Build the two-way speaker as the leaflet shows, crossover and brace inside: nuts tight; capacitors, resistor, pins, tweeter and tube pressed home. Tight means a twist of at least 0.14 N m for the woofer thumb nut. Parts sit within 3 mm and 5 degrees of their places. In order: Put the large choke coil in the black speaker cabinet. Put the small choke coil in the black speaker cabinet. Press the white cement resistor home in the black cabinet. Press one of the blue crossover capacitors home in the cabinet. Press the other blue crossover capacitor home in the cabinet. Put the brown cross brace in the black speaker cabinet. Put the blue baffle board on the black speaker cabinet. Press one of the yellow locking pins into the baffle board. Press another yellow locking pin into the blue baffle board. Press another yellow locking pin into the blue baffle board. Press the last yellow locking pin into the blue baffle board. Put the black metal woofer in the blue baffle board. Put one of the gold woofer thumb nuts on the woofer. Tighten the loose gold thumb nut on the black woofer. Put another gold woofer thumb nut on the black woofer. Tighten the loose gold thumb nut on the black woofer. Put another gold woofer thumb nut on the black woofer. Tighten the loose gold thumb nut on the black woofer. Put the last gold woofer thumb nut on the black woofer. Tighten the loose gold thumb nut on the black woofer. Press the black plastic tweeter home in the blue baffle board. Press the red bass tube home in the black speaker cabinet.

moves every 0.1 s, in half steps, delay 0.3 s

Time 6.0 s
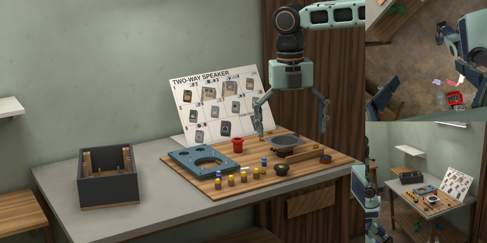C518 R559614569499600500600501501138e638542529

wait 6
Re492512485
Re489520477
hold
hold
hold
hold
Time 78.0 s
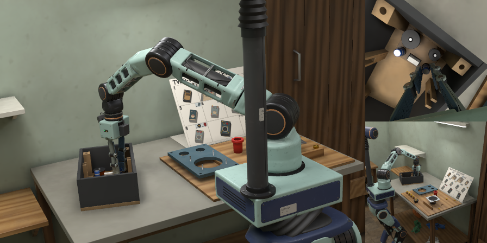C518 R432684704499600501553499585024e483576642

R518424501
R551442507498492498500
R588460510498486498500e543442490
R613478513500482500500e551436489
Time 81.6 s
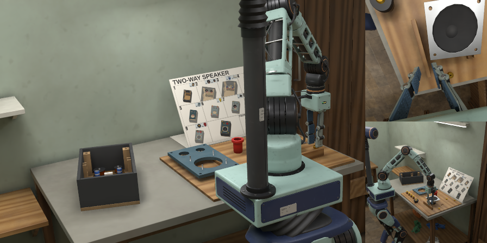C518 R610678722500600500457500590033e569550669

R498522500
R500534500e499518518
R500538500
R498534500
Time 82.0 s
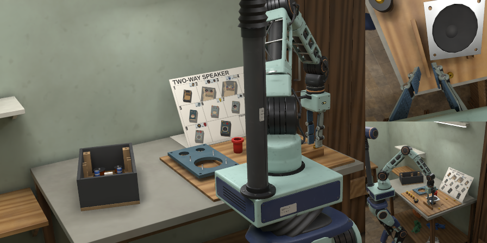C518 R609679722500600500457500590033e569550669

R500522500
R500512498
hold
hold
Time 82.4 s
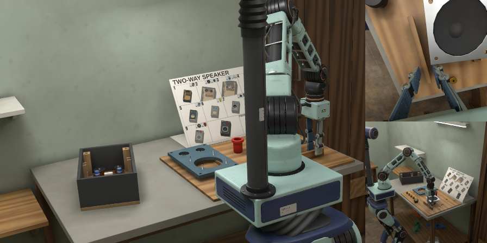C518 R609687722500600500457500590033e570555673

R500498500500500500467
hold
hold
hold
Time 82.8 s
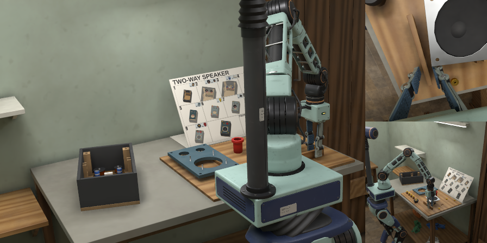C518 R609688722500600500457500590032e570555673

hold
hold
hold
hold
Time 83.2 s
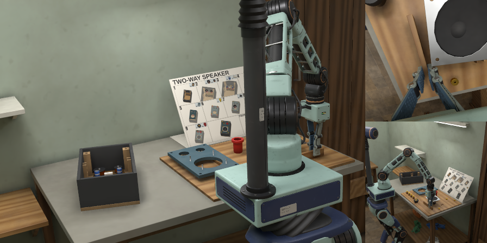C518 R609688722500600500457500590011e570555673

R500486500
R500468500
R500440500
R496422499
R477418495
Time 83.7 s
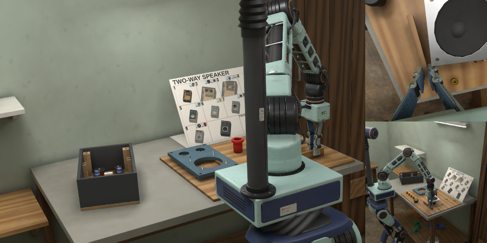C518 R609687722500600500457500590011e570554673

R453430492498502500500
R421450487498504500500
R395462484498506500500e441466456
R382474480498506500500e440470458
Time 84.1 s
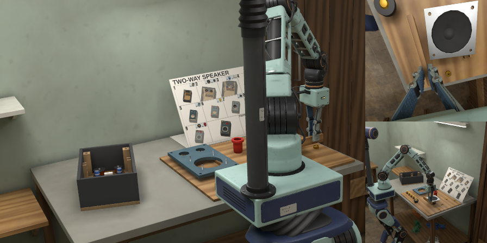C518 R607671722500600501457499590011e566546665

R376484481498506500500e448476459
R380492482498506502500e456480462
R376492481498506502500e457484464
R378492481498506502500
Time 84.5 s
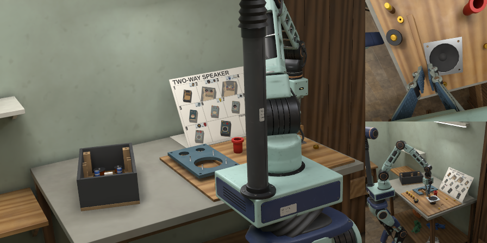C518 R586662718501600500460500592011e555538655

R376492481500506500500
R378492481500506500500
R376492481498506502500
R376492481498506502500
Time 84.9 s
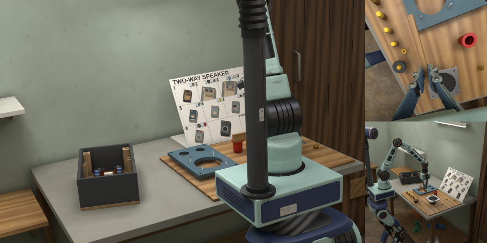C518 R560660715500600500465500594011e545535647

R376494481500506502500
R378494481500506502500
R378492481500506502500e456506486
R378492481500506502500
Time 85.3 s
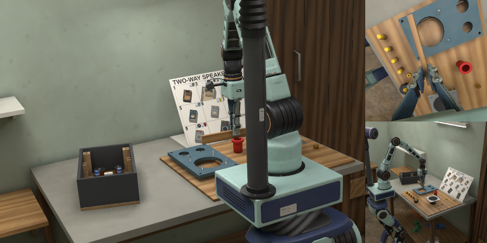C518 R533659711500600500469500595011e538533641

R376492481500506500500
R378492482498506500500
R376492483500506502500
R376492481500506502500
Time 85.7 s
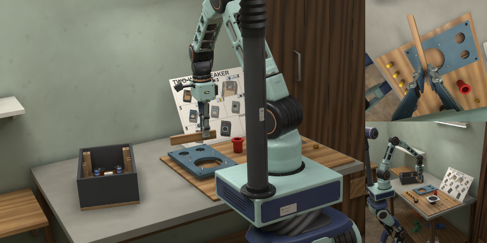C518 R506657706500600501474499596011e529535638

R378492481500506502500e445526494
R376492481500506502500
R376494481500506502500
R376496481500506502500
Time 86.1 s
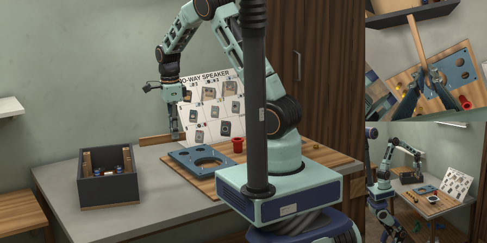C518 R476655702500600500479500598011e515541637

R383500484500504502500
R395508484500504502500
R415516485502504502500
R447522493
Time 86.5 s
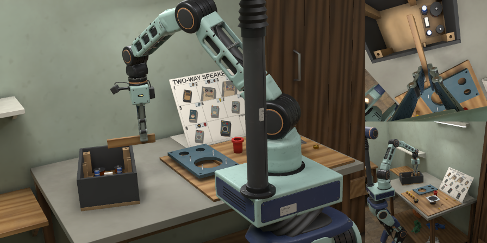C518 R450654698500600500483500599011e502550638

R475520497
R492512501
hold
hold
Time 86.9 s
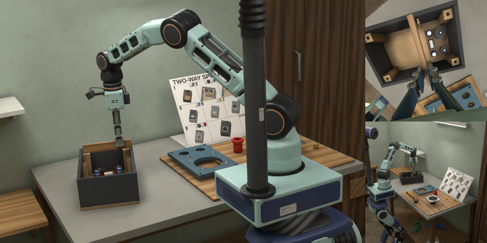C518 R434658696500600501485499599011e495557639

R502514500
R502528498e492510497
R500532498e490512499
R500526500e492510501
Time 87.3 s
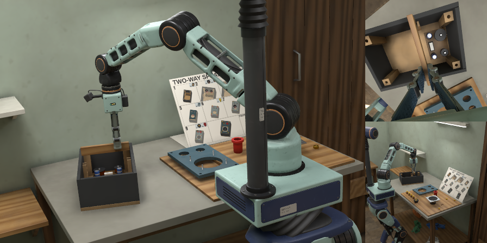C518 R433659696499600501485499599011e494557639

R500514502
hold
R500500500
hold
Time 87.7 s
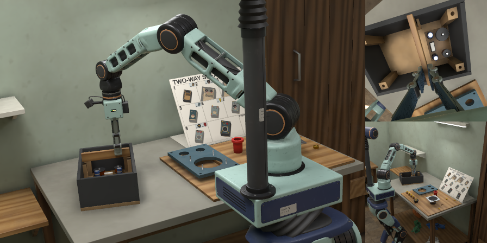C518 R433665695500600501485499599011e493559639

R502502500
R502506500
R500512502
R500516502
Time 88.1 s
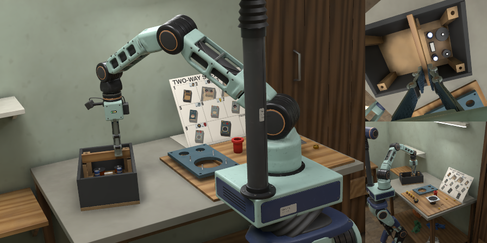C518 R434666695499600501485499599011e493560639

R500514500
R500508500
hold
R500500500
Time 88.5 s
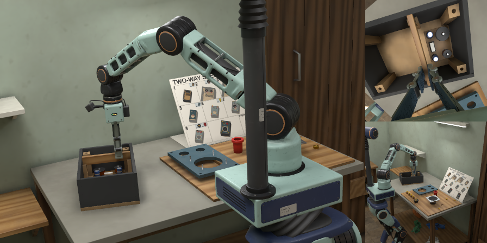C518 R434668696499600501485499599011e492561639

hold
R500500500
R500508500
R500516500
R500522500
R500524500
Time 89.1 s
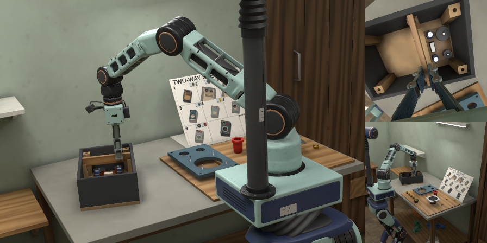C518 R434669696499600501485499599011e492561640

R500522500
R500518500
hold
hold
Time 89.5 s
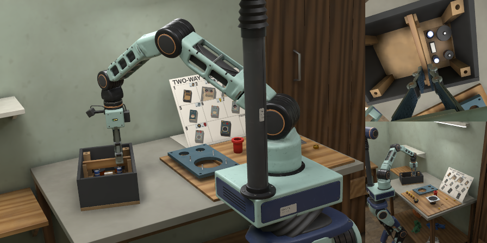C518 R434673696499600501485499599011e491563640

hold
R500502500500500500510
R500502500500500500507
hold
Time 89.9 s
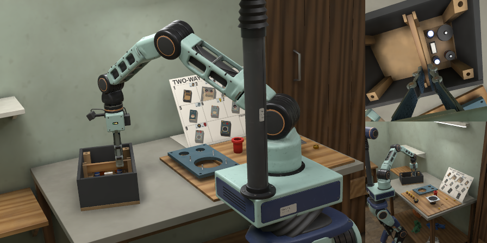C518 R434675696499600501485499599011e490564641

hold
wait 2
R500486500
R500470500
R502448500500502500500
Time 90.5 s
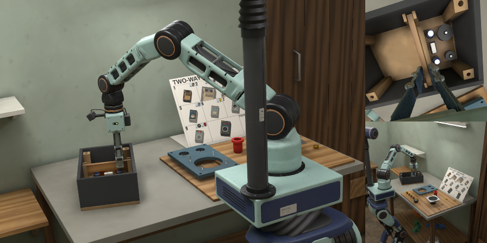C518 R434676696499600501485499599018e490564641

R508438501500504500511
R530442512500516500500
R558460522498530500526
R584482535498542500500e530468498
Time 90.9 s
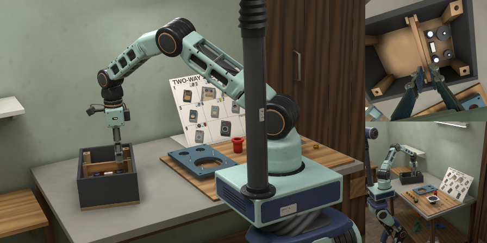C518 R434669696499600501486499599018e492561640

R603496542500550498525
R607508544500554498500
R609514543498556500528
R605518542498554500500
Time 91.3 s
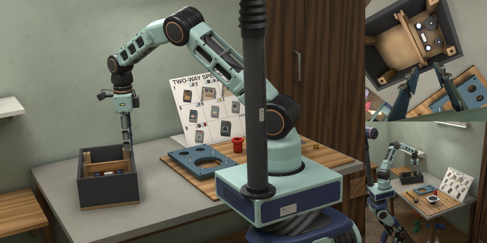C518 R445660700499600501506499600046e499553639

R607520544500554498527
R607522542500552498500e515498518
R605522542500552498525
R601524541500550498500
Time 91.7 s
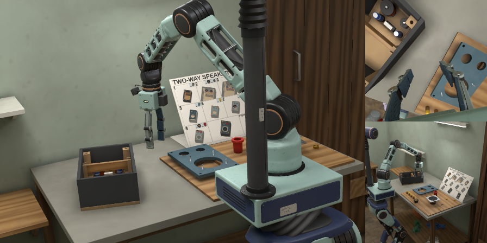C518 R472663711499600501550500586081e507548642

R597528541500548500517
R581532533500542500500
R562532526500532498505
R536528515502518498500
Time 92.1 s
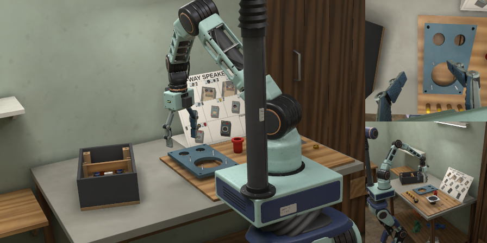C518 R492668718500600500576500565111e509549646

R515522506502508500500
R506512501
hold
hold
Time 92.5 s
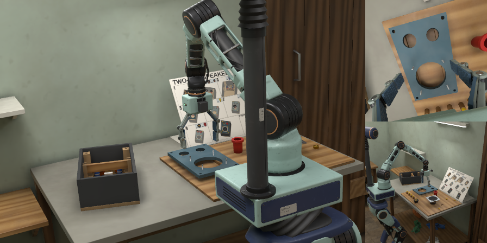C518 R505674724500600500590500544121e511552653

hold
R498510500
R498522500
R500534500
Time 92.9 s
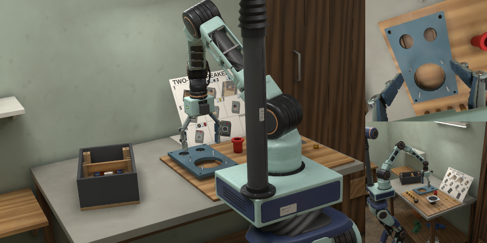C518 R506676724500600501590499543121e511552654

R500538500e486522512
R500530500e487518510
R500520500
R500510500
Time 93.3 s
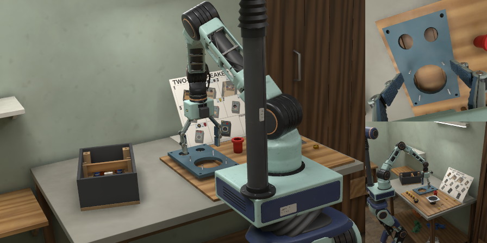C518 R506680724500600501590499543121e510554655

R500504500
hold
R502500500500500500466
hold
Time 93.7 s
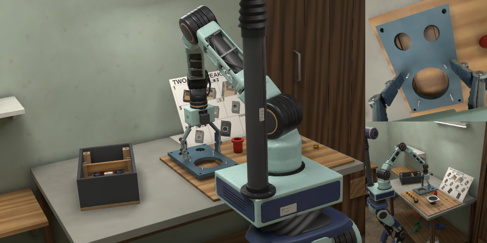C518 R506685724500600501590499543121e508557657

R500500500
hold
hold
hold
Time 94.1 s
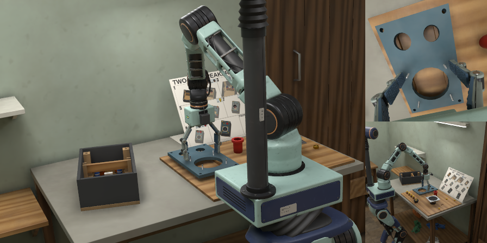C518 R506685724500600501590499543104e508557657

hold
hold
R500486500
R496468499
R481440491500502500500
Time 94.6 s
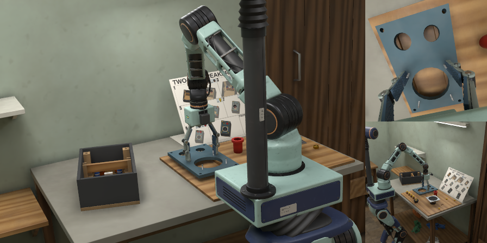C518 R506685724500600501590499543100e508557657

R459422481500504500500
R433422471500506500500
R414432461500510500500
R401446455500510498500
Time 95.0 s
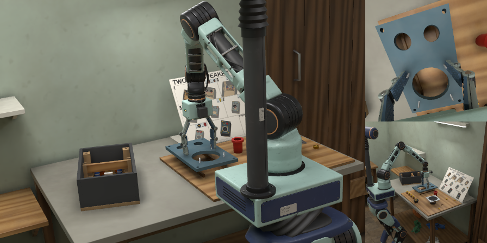C518 R503676723500600501591500542100e509553653

R392456452498510500500e467500450
R390466451498510500500
R392470450500512500500
R390470451500512502500
